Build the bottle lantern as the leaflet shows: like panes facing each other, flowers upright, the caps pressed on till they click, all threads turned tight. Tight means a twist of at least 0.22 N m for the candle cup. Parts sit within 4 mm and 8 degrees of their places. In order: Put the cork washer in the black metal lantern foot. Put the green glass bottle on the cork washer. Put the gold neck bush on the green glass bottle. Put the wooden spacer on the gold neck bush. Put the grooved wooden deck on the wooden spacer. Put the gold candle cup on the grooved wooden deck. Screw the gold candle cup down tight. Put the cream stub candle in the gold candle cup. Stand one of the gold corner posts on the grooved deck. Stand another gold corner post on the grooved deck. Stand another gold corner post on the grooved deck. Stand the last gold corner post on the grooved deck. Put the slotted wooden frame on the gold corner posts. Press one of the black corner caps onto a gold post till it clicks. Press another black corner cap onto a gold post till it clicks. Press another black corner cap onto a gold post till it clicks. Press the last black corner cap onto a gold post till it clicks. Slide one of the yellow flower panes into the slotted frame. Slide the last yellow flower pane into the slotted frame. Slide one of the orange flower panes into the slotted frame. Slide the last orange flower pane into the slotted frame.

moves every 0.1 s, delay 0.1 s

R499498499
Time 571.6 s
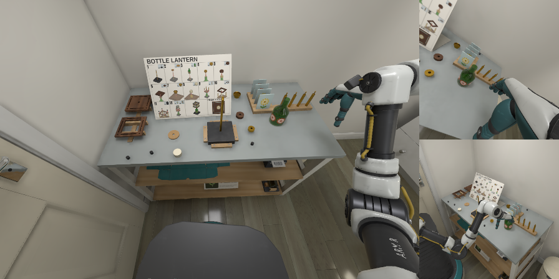C554 R610598347500600500506500600096t515488623i521606624m504606625r487607622l472604602e598602264 E504546

Rm500498500
Ri498500500m500481499r500489501l500498501
Ri496500500m500456485r500458494l502476507
Ri495500500m502445462r502437467l506446496
Rm502459456r503450448l507439468
Ri498500500m502483469l505462455
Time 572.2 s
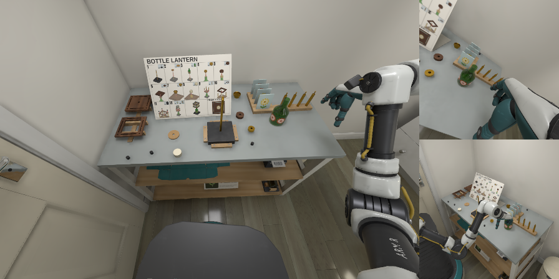C554 R610598347500600500506500600076t515488623i517605624m505552599r488550602l476562605e598602264 E504546

Rl501489465
Rm500499494l500500486
Rm500500496r500501495l501500495
Rl501501497 B501501505
Rl500501497 B503505518
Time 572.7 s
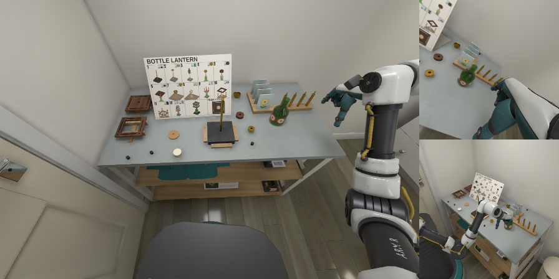C554 R610598347500600500506500600072t515488623i515605624m506543575r490540568l479538562e599602264 E504546

Rr500500499l500501499 B507511535
B510516551
B512520563
B513522570
B513523572
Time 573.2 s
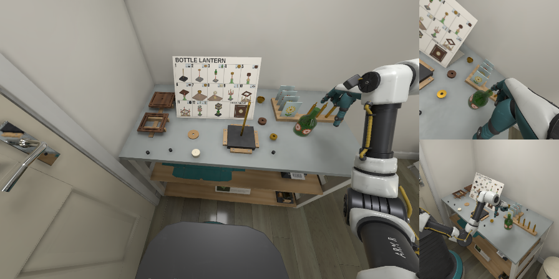C554 R609598347500600500506500600072t515488623i515605624m506544575r490540566l479539560e597602264 E504546

B512521567
B510518557
B508513544
B505508527
hold
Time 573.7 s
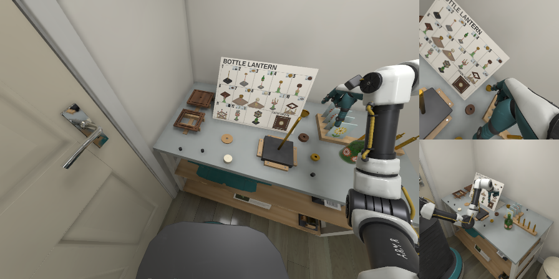C555 R610598346500600500506500600072t515488623i515606624m506544575r490540566l479539560e600602263 E504546

hold
hold
hold
hold
hold
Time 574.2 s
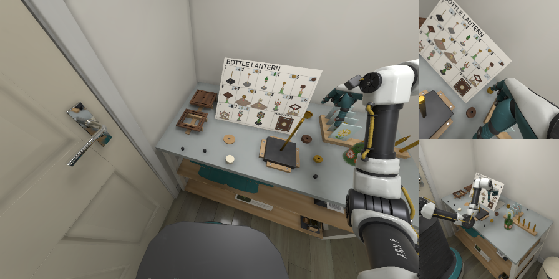C554 R610598347500600500506500600072t515488623i515606624m506544575r490540566l479539560e598602264 E504546

hold
hold
R487502505500496502500t500503501i500497501
R473507512499493504500t500512501i500489501
R458513519498489506500i500489501
R452515520497487507500t500511500i500487497
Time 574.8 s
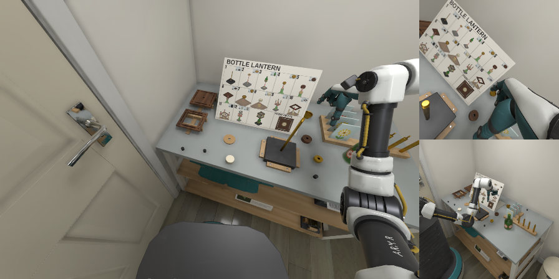C554 R607599348498600500503500600069t515489624i515604624m506544575r490540566l479539560e595603267 E504546

R448518519497485507500t500509496i500488490
R448520517498485507500t500508493i500493492
R448522514498485508500i500497493
R448523511498486508500t500502495
R447524508498486508500t500503499i500497500l500500499
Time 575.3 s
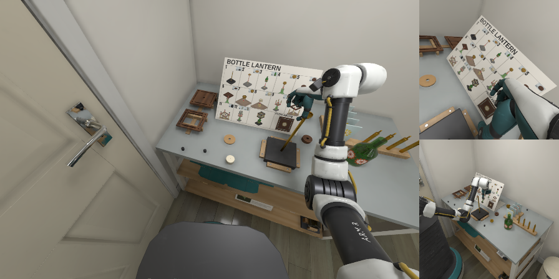C554 R581609357487599493478504597040t515508618i516584616m506544575r490540566l479539560e578607276 E504546

R447526506498486507500t497502497i499500500
R448527503498486507500t500501497
R448528501498486507500
R449529498498487507500
R449529496498487507500
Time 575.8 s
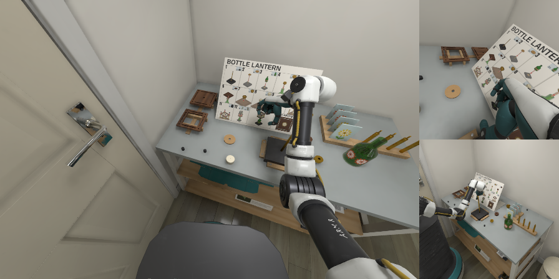C554 R556623360477596484455504589038t515511614i515583615m506544575r490540566l479539559e563611278 E504546

R450530494498487507500
R451530492498487507500
R457527492498489506500
R466521493498492505500
R479513495499495503500
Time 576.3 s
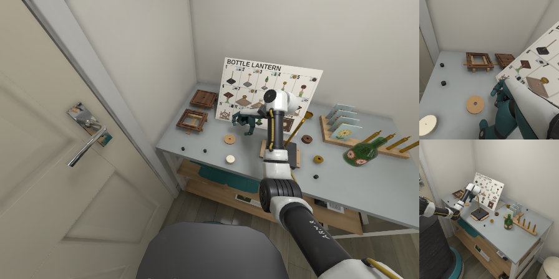C554 R535636357471593476438501578038t515510614i515583615m506544575r490540566l479539559e550615276 E504546

R489506497
hold
hold
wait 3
R499497499
R499496498
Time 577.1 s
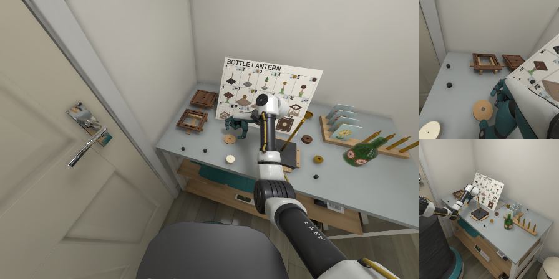C554 R527641356470591473433500575038t515510614i515583615m506544575r490540566l479539559e547616276 E504546

hold
hold
hold
R497511502
R494523503
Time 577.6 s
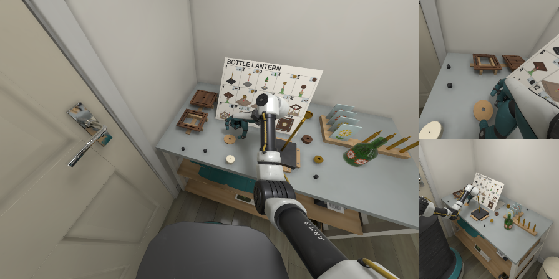C554 R527641355470591473433500575038t515510614i515583615m506544575r490540566l479539559e547616276 E504546

R492530500
R492526497
R495517496
R497508497
R499502498
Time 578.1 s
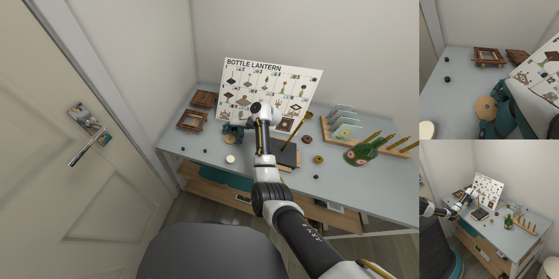C554 R525652355470591473433500575038t516510614i515583615m506544575r490540566l479539559e545617274 E504546

hold
hold
R498502498t500505494i501495493
hold
Rt500505494i501495494
Rt499500502i500499502
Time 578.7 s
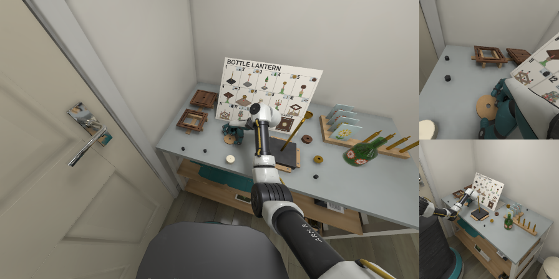C554 R525653355470591473433500575034t516513611i515580611m506544575r490540566l479539559e545617274 E504546

Rt499502503i500497503m500500498r500500498l500500499
Rm500500497r500500497l500500497
Rt501504498i501495497m500500497r500500497
Rm500500497r500500497
R500497499m500500497l500501498
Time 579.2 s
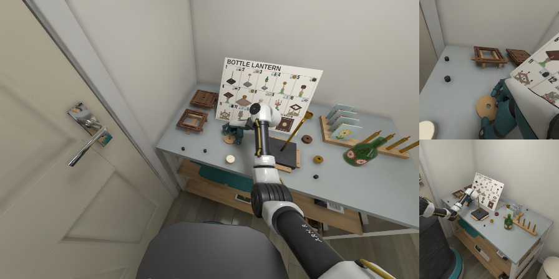C554 R524653355470591473434500575031t516515610i516578610m506544572r490540563l479539557e545617274 E504546

R500489499t499505499i500496499m500500497r500501498
R503479500t499506499i500495499m500500497r500501498
R509469501500502500500t500507499i501494499r500501498l500501498
R518460503500505500500m500500498r500501498
R527453505500507500500t501508499i501493498m500501498r499501498l500501498
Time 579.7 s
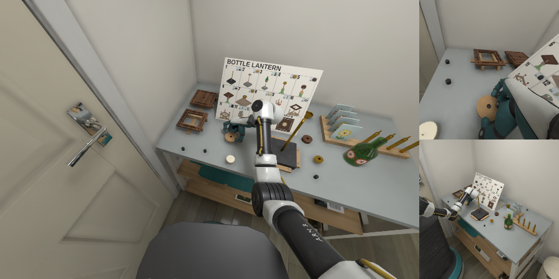C554 R526647355469591473434500575031t516514609i516578609m506544567r490541560l478540554e546617275 E504546

R533449506500508500500
R534447507500509500500t501509498i501492498m500501497r500501498l500501498
R534448506500510500500
R534447505500510500500
R535448503500509500500
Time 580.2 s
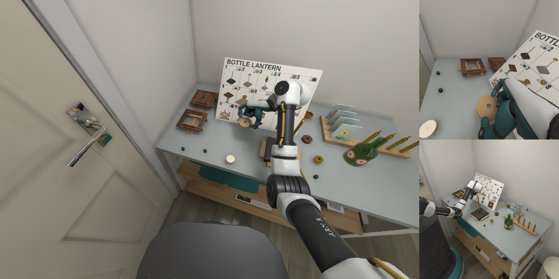C554 R541624359466591478445500584032t517515609i516579609m506545564r490543557l478542552e557612279 E504546

R537449501500510500500
R541452496500511500500r499500499
R543455490500512500500
R545460482500512500500
R546466475500513500500
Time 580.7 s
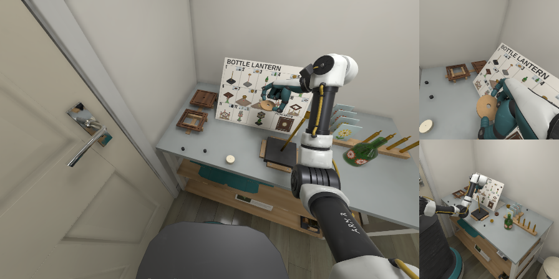C555 R559601359463591484461500592032t517515609i516579609m506545563r490543556l478542551e573603282 E504546

R543476470500512500500
R537485469499510500500
R526492474499507500500
R513496485500504500500
R503498494
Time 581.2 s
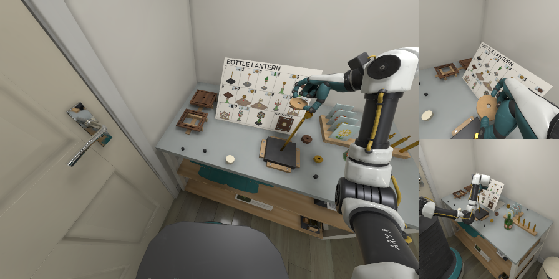C554 R579590347461591491478500598032t517515609i516579609m506545563r489543556l478542551e596600269 E504546

hold
hold
hold
hold
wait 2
R499498499
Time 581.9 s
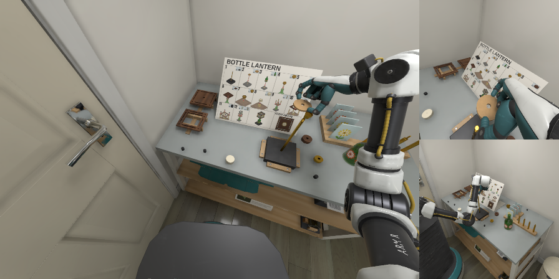C554 R580590346460591492479500598032t517515609i516579609m506545563r489543556l478542551e598600267 E504546

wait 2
R500500489500500501500
R500502478
R500503470
R499502472500500501500
R498503482
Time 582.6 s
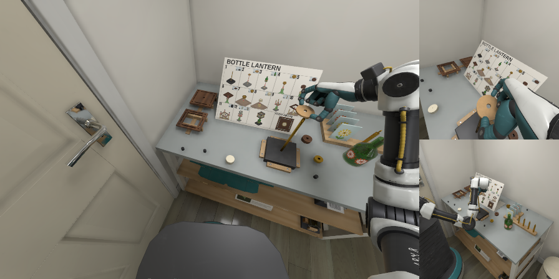C554 R580592338460591492479500598032t517515609i516579609m506545563r489543556l478542551e605599258 E504546

R498505492500500501500
R498506499
R499506500
R499506500
R499506499
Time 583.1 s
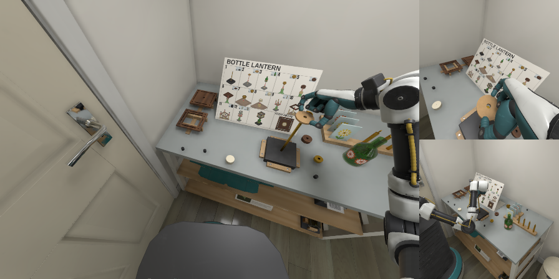C554 R580594335459591492479499598032t517515609i516579609m506545563r489543556l478542551e611598250 E504546

R499504499
R499501499
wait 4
R498498499
hold
hold
hold
R499510499
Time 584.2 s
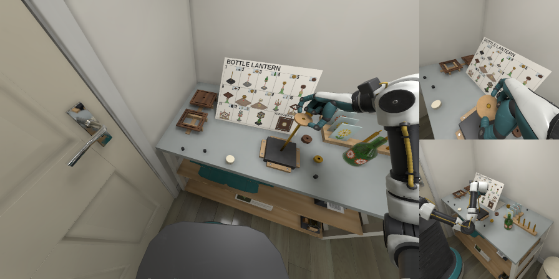C554 R580597335459591492479499598032t517515609i516579609m506545563r489543556l478542551e610599249 E504546

R499522499
R499531499
R499532499
R499533500
R499533499
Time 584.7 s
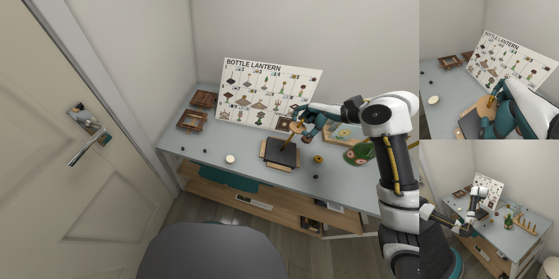C554 R580609335459591492479499598032t517515609i516579609m506545563r489543556l478542551e609603245 E504546

R499533499
R499532499
R499533499
R498533500500500500500
R499534499
